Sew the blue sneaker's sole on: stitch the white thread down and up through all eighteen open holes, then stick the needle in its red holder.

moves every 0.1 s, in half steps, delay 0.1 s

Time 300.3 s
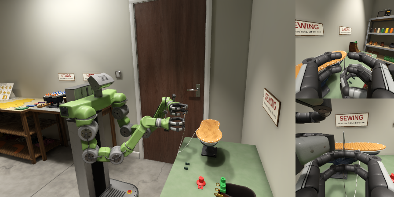C514 R553611512596500473473500404000t518493630i518505631m482506630r482494630e438666524 L550592519530500405405500470012t519514631i518486630m482486631r482514630e489655593

hold
hold
hold
hold
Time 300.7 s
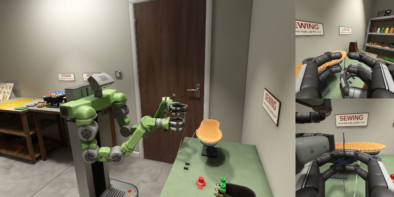C514 R553611512596500473473500404000t518493630i518505631m482506630r482494630e438666524 L550592519530500405405500470012t519514631i518486630m482486631r482514630e489655593

hold
hold
hold
hold
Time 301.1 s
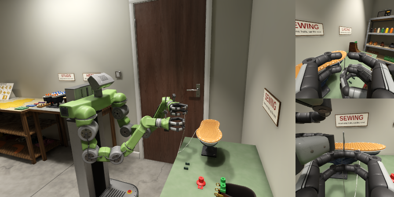C514 R553611512596500473473500404000t518493630i518505631m482506630r482494630e438666524 L550592519530500405405500470012t519514631i518486630m482486631r482514630e489655593

hold
L500498491
L504498480499502498500
L506500471
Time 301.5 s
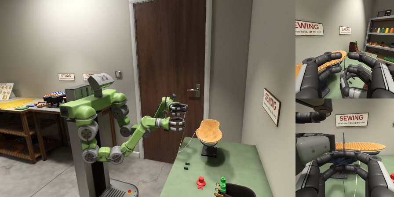C514 R553611512596500473473500404000t518493630i518505631m482506630r482494630e438666524 L551592517530500405405500470012t519514631i518486630m482486631r482514630e489654592

L508500465
L505498472
L501498484t500498500i500502500m500503500r500497500
L499498494t500496500i500505500m500505500r500495500
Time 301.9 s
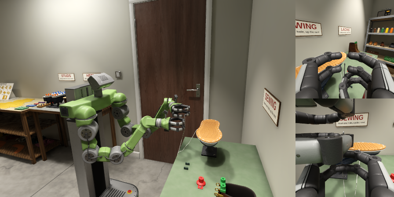C514 R553611512596500473473500404000t518493630i518505631m482506630r482494630e438666524 L552592511529499404404500471012t519514631i518486630m482486631r482514630e490653589

R498498501 Lt500496500m500505500
Lt500496500i500505500m500505500r500495500
Lt500496500i500505500m500505500r500495500
Lt500496500i500505500m500505500r500495500
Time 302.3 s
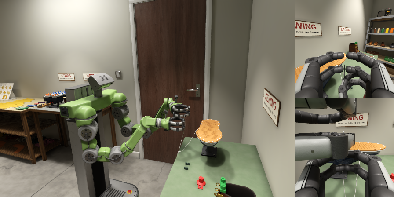C514 R553611512596500473473500404000t518493630i518505631m482506630r482494630e438666524 L552592511529499404404500471000t519508631i518492630m482492631r482508631e490653589

Lt500496500m500501500r500499500
Lt500500499i500502499m500503498r500498498
L497498503t500500498i500502498m500503497r500497498
Lt500498498i500504498m500505498r500495498
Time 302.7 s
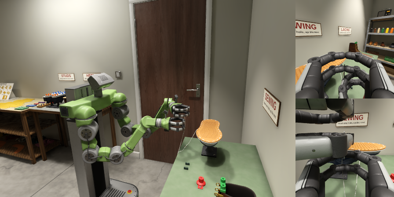C514 R553611512596500473473500404000t518493630i518505631m482506630r482494630e438666524 L552592511529499404404500471000t519507631i518494631m482493631r482507630e490653589

Ri500495497 L497498503t500496498i500506497m500506497r500493497
Rt500501499i500498498m500498499r500502499
Rt500496500i500504499m500504500r500496500
Rt500493501i500508500m500507501r500492501
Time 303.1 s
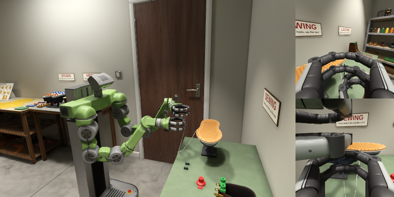C514 R553611512596500473473500404000t518492630i518506630m482507630r482493630e438666524 L552592511529499404404500471000t519507630i518495630m482494631r482506631e490653589

Ri500508501
Rr500495500
Rt500499500m500502500
Ri500501500
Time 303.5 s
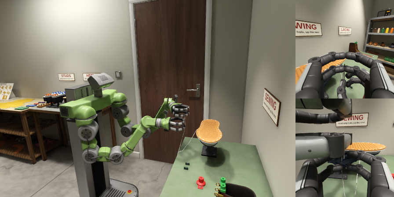C514 R553611512596500473473500404011t518486631i518513631m482513631r482487631e438666524 L552592511530499404404500470000t519507630i518495630m482494631r482506631e490653589

R496498500
R488498503
R478500504
R462508498 L499498498
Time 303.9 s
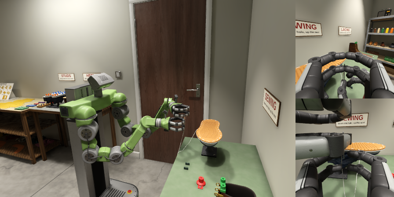C514 R551611512596500473473500404012t518486631i518514631m482514631r482486630e437666525 L552592511529499404404500471000t519507630i518495630m482494631r482506631e490653589

R450516488 L502498499
R454530457 L504496498
R467544429 L505496497
R499546417 L507496497t500498499i500503499m500504498r500496498
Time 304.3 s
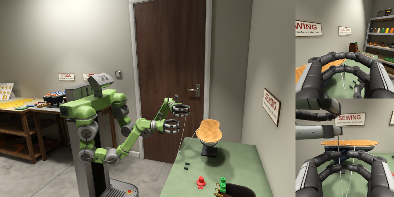C514 R542617504596500473473500404012t518486631i518514631m482514631r482486630e427672521 L553592511529499404404500471000t519507630i518495630m482494631r482506631e491652589

R533540419 L508496498
R568528432e513498485 L510496498t500499499i500502499e518504492
R590514448 L512496492i500502498
R590504470 L518496476
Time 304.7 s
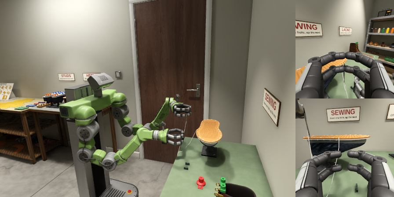C514 R555624489596500473473500404012t518486631i518514631m482514631r482486630e433670515 L556591510529499404404500471000t519507631i518495630m482494631r482506631e494652588

R575500492 L527498457
R552500512 L533498438
R532498521 L536498431
R515498517 L530500436500498500500t500497498i500505497m500506496r500494496
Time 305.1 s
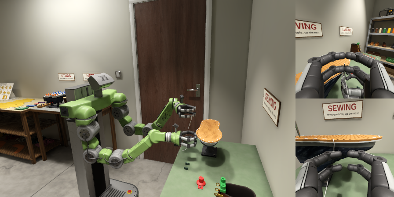C514 R567625488596500473473500404012t518486631i518514631m482514631r482486630e442666515 L562591500529500404404500471000t519507630i518494630m482494631r482506631e497647582

R505498511 L522502448t499496498m500507496
L511502466
L503500483i500505498
hold
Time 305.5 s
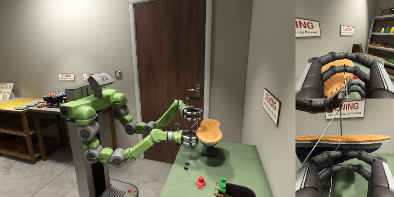C514 R568625490596500473473500404012t518486631i518514631m482514631r482486630e443666515 L567592490530500405405500470000t518507630i518495630m482494631r482506631e498643577

L498500501
L498500501
hold
hold
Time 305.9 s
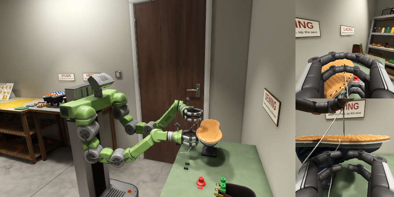C514 R568625490596500473473500404012t518486631i518514631m482514631r482486630e443666515 L567592490530500405405500470000t518507630i518495630m482494631r482506631e498644577

hold
hold
hold
hold
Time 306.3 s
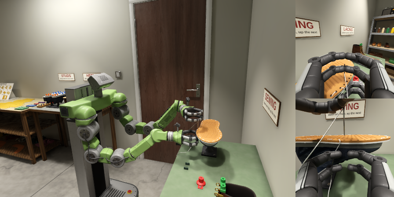C514 R568625490596500473473500404012t518486631i518514631m482514631r482486630e443666515 L567592490530500405405500470000t518507630i518495630m482494631r482506631e498644577

hold
hold
hold
hold
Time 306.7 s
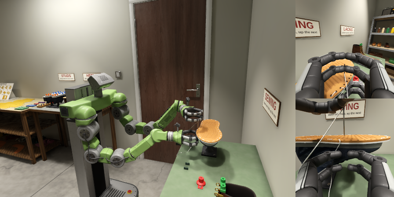C514 R568625490596500473473500404012t518486631i518514631m482514631r482486630e443666515 L567592490530500405405500470000t518507630i518495630m482494631r482506631e498644577

hold
hold
hold
L498500501
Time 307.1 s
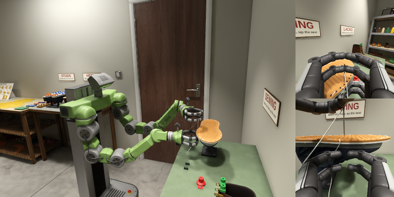C514 R568625490596500473473500404012t518486631i518514631m482514631r482486630e443666515 L567592490530500405405500470000t518507630i518495630m482494631r482506631e498644577

L496504502
L496512500
L497518499
L498526501
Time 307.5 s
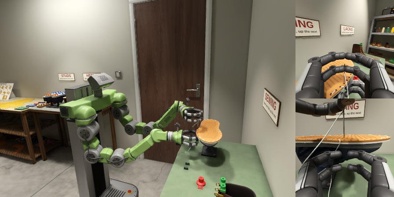C514 R568625490596500473473500404012t518486631i518514631m482514631r482486630e443666515 L567595489530500405405500470000t518507630i518495630m482494631r482506631e497646578

L498534501
L498538501
L498534501
L498526501
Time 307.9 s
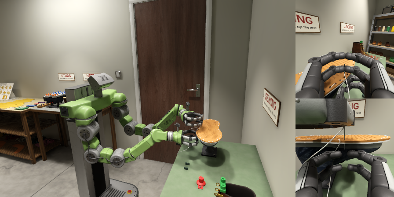C514 R568625490596500473473500404012t518486631i518514631m482514631r482486630e443666515 L567602489530500405405500470000t518507630i518495630m482494631r482506631e495651579

L498518501
hold
hold
hold
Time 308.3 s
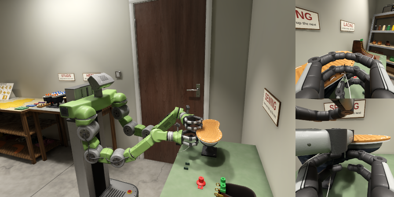C514 R568625490596500473473500404012t518486631i518514631m482514631r482486630e443666515 L567605490530500405405500470000t518507630i518495630m482494631r482506631e495652579

hold
hold
hold
hold
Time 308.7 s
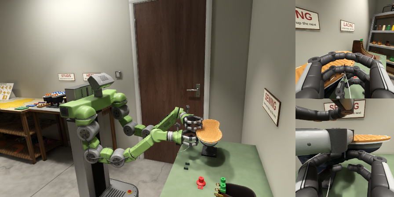C514 R568625490596500473473500404012t518486631i518514631m482514631r482486630e443666515 L567605490530500405405500470000t518507630i518495630m482494631r482506631e495652579

hold
hold
hold
hold
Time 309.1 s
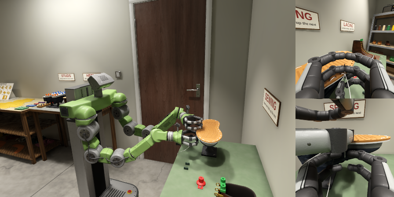C514 R568625490596500473473500404012t518486631i518514631m482514631r482486630e443666515 L567605490530500405405500470000t518507630i518495630m482494631r482506631e495652579

hold
hold
hold
hold
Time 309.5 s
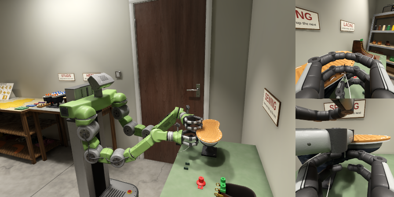C514 R568625490596500473473500404012t518486631i518514631m482514631r482486630e443666515 L567605490530500405405500470000t518507630i518495630m482494631r482506631e495652579

Rt500504500i500496500m500496500r500503500
Rt500506500i500495500m500495500r500505500
Ri500495500m500495500
Rt500504500i500495500m500495500r500505500
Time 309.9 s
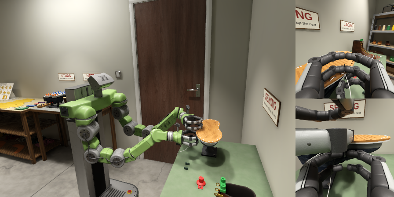C514 R568625490596500473473500404002t518491631i518510631m482510631r482490630e443666515 L567605490530500405405500470000t518507630i518495630m482494631r482506631e495652579

Rt500504500i500495500m500495500r500505500
Rt500504500i500494500m500495500r500505500
Rt500499499i500500499m500494499r500505500
Rt500498499m500494499r500506500
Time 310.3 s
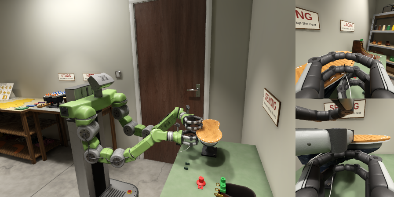C514 R568625490596500473473500404000t518493631i518507632m482506632r482493632e443666515 L567605490530500405405500470000t518507630i518495630m482494631r482506631e495652579

Rr500506499
Rt500502499i500496498m500496497r500504497
Rt500505498i500493497m500493494r500507494
Ri500493497
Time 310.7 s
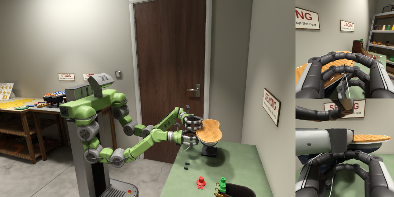C514 R568625490596500473473500404000t518493630i518506630m482506633r482494632e443666515 L567605490530500405405500470000t518507630i518495630m482494631r482506631e495652579

hold
R496498502r500506496
hold
R495498503
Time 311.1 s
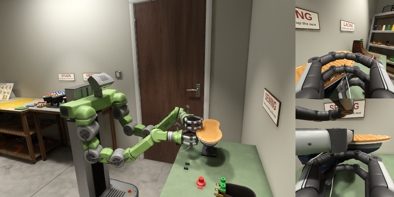C514 R568625490596500473473500404000t518494630i518506631m482505631r482494631e443666515 L567605489530500405405500470000t518507630i518495630m482494631r482506631e495652579

Lm500506497
Lt500500499i500501499m500502498r500498498
Lt500504500i500495500m500496499r500504499
Lt500507501i500492501m500493500r500507500
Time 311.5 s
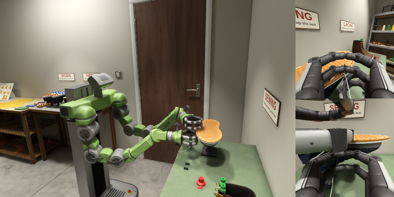C514 R568625490596500473473500404000t518494630i518506631m482505631r482494631e442666516 L567605490530500405405500470000t518508630i518494630m482494630r482506631e495652579

Li500492501m500492501r500508501
Lt501503500
Li500498500m500498500r500502500
hold
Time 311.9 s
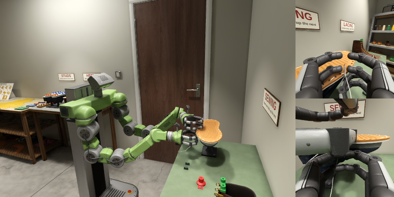C514 R568625490596500473473500404000t518494630i518506631m482505631r482494631e442666516 L567605489530500405405500470011t519514631i518486631m482486631r482514631e495652579

L496500502t500502500i500498500m500498500r500502500
R497500499 L493500510t500505500i500495500m500495500r500505500
R497504499 L491498519
R498516501 L486498537
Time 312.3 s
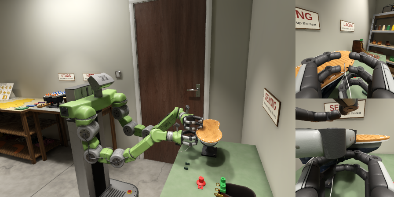C514 R568625490596500473473500404000t518494630i518506631m482505631r482494631e442666516 L566605491530500405405500470019t519518631i518482631m482482631r482518631e494653580

R496528502 L479496556
R494538501 L472500572
R488542497 L467498581t500496500i500504500m500504500r500496500
R472534487494498501500 L468498579t500497500i500503499m500503499r500497499
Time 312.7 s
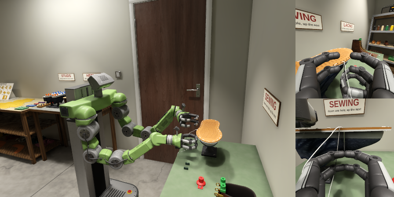C514 R567633490596500473473500404000t518494630i518506631m482505631r482494631e439670516 L561605506530500405405500470019t519518630i518482631m482482631r482518631e491659588

R453522473483496506500 L472498568t500496498i500506497m500505497r500494497
R437502454459492512500 L476504544500498500500t500501500i500501500m500501500r500499500
R426486439436488514500 L478512519500492500500t500499499i500503499m500503499r500497499
R424474429417484516500 L478522495500484500500t500499501i500500501m500500501r500500501
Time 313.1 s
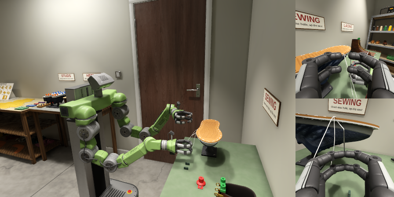C514 R554635481598500479480471407000t518494631i518506631m482505631r482494631e429674512 L556606516533499406406500467013t519515630i518486630m482486630r482514630e487664593

R422468426406482517500 L474530481500478500500t500499500i500502500m500501500r500498500
R423466423401482515500 L471536476500476500500t500498499i500505498m500504498r500496498
R424468425399480511500 L469538477500474500500t500500501i500499501m500500501r500500501
R428466430400480506500 L469540477500472500500i500498501r500502501
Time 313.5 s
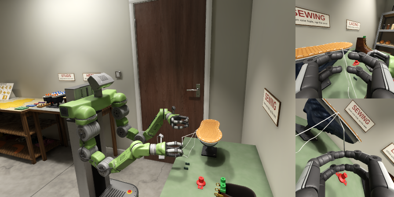C514 R536627463600500494497410456000t518494631i518506631m482505631r482494631e424675504 L550615511552500414414500448010t519514630i518488630m482487630r482512630e475672591

R438468442398480503500 L469540475500470500500
R461472472398478498500 L469540475500470500500
R485476505399476496500 L469540477500472500500
R510480537401476490500 L472540478500472500500
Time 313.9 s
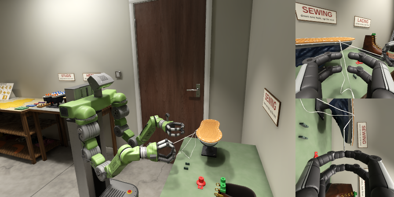C514 R529622459600500509498402520000t518494631i518506631m482505631r482494631e426674493 L545623506567500425425499433012t519514631i518486630m482486631r482514630e463678589

R528482557403474485500 L472540478502472499500
R535482567403474481500 L472542478502470499500
R534484570403474476500 L471538476500472500500
R533484568406474473500 L475532470500476500500
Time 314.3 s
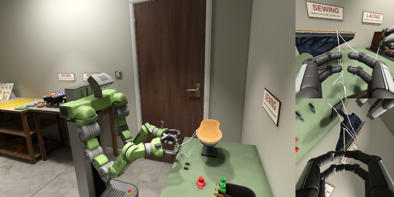C514 R537619474595499531473449582000t518494631i518506631m482505631r482494631e433673491 L539633500582500442442500418012t519514631i518486630m482486631r482514630e455682586

R531484563412474470500 L481524463499480498500
R526488552428480473500 L485514454499488498500
R518490540448484478500 L489506448500494500500
R508494523472492487500 L494500459
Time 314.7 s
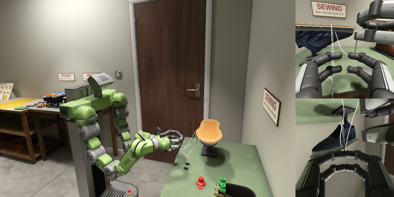C514 R542616485590500544456497590000t518494631i518506631m482505631r482494631e440670490 L536636490586500449449500414012t519514631i518486630m482486631r482514630e453681579

R502496510489496494500 L497498475
L498498490
hold
R499498503 L499500503
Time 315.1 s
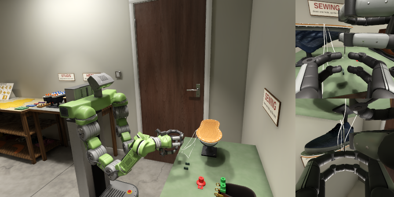C514 R542616485589500545455500589000t518494631i518506631m482505631r482494631e441670489 L536636487586500449449500414012t519514631i518486630m482486631r482514630e454680576

hold
hold
hold
R500498504 L502498504
L503498505
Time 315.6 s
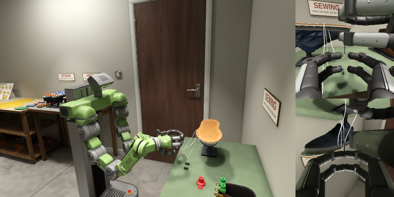C514 R542616485589500545455500589000t518494631i518506631m482505631r482494631e441670490 L536636487586500449449500414012t519514631i518486630m482486631r482514630e454680576

R500498504
hold
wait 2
L506500499
L515500495502500499500
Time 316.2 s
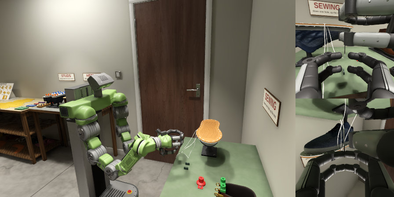C514 R542616485589500545455500589000t518494631i518506631m482505631r482494631e441670490 L536636488586500449449500414012t519514631i518486630m482486631r482514630e454680576

L524500489
L526498486502500499500
L522498490
L513498494
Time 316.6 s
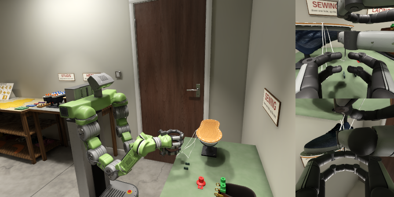C514 R542616485589500545455500589000t518494631i518506631m482505631r482494631e441670490 L542636485586500449449502414012t519514631i518486630m482486631r482514630e457678573

L506500499
L501498502
hold
Lt500497500i500502500m500503500r500498500
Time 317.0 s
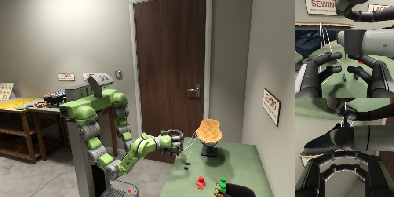C514 R542616485589500545455500589000t518494631i518506631m482505631r482494631e441670490 L543636484586500449449502414012t519514631i518486630m482486631r482514630e458678573

Lt500494500i500505500m500505500r500495500
Lm500505500
Lt500496500i500505500m500505500r500495500
Lt500496500i500505500m500505500r500495500
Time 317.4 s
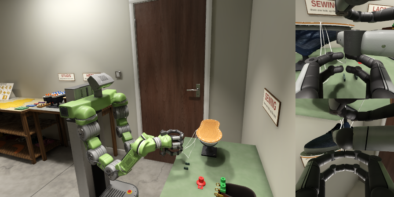C514 R542616485589500545455500589000t518494631i518506631m482505631r482494631e441670490 L543636484586500449449502414000t519508631i518492630m482492631r482509630e458678573

Lt500496500i500505500m500505500r500495500
Lt500500499i500501499m500501499r500499499
Lt500499497i500504497m500504497r500497497
L497498503t500498497i500504496m500504496r500496497
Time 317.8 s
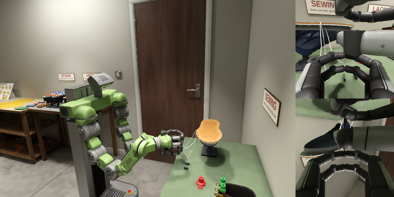C514 R542616485589500545455500589000t518494631i518506631m482505631r482494631e441670490 L543636484586500449449502414000t519507630i518494630m482494630r482507630e458678573

Lt500496498i500505497m500505497r500495497
Rt500502498i500495497m500495497r500505497 L497498503r500495498
Rt500501499i500498499m500498499r500502499 L497498503i500504498
Rt500499500i500501500m500501500r500499500
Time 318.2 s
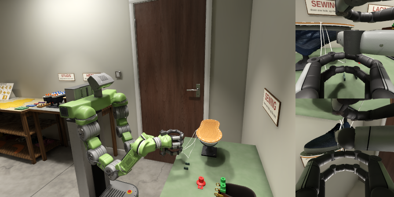C514 R542616485589500545455500589000t518493630i518506631m482506631r482494631e441670490 L543636484586500449449502414000t519506630i518494630m482494630r482506630e457678573

Rt500499500i500502500m500501500r500499500
Rt500498500i500503500m500502500r500498500
Rt500497500i500503500m500502500r500498500
Rt500493500i500507500m500507499r500494499
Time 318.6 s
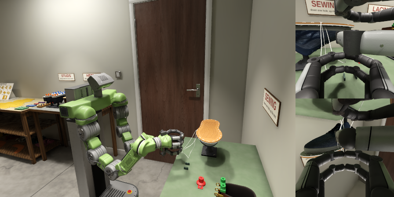C514 R542616485589500545455500589001t518491631i518509631m482508632r482492631e441670490 L542636484586500449449502414000t519506630i518494630m482494630r482506630e457678573

Rt500495500
Ri500504500
hold
hold
R493496499 L501498502
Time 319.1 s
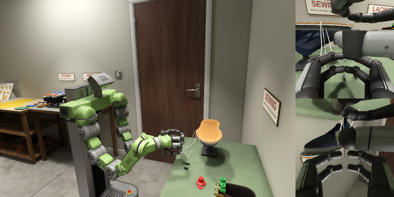C514 R542616485589500545455500589012t518486630i518514631m482514631r482486630e441670490 L542636484586500449449502414000t519506630i518494630m482494630r482506630e457678573

R489492494 L504498500
R498476490 L520498495
R517460490 L540496491
R548448494 L561496485498500501500t499498499i500505497
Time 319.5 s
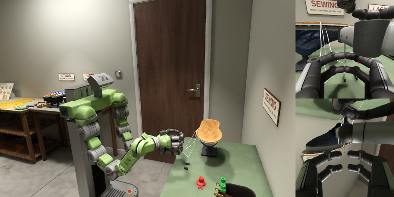C514 R543612483589500545455500589012t518486631i518514631m482514631r482486630e443666487 L547636483586500449449502414000t519506630i518494630m482494630r482506630e460676571

R570446503 L576496487
R577462515 L573498502
R574484523 L560498521497500499500
R563498526 L542496529
